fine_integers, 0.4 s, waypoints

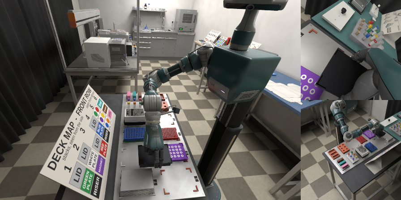R 435 134 87, 0 0 -100, 18 98 0, 87, tips 15 -5 125, 24 99 125, 7 96 125, -10 42 56, -22 42 51. Base. Camera 595 481 613, -27 -79 -55, -96 29 5
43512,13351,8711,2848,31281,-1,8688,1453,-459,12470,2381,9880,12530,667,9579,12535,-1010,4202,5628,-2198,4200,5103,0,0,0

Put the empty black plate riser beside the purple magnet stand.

37038,20306,7825,2836,31278,28,7201,1568,3082,12507,2261,8011,12733,643,8117,12438,-1021,4220,5618,-2149,4158,5125,0,2,-1
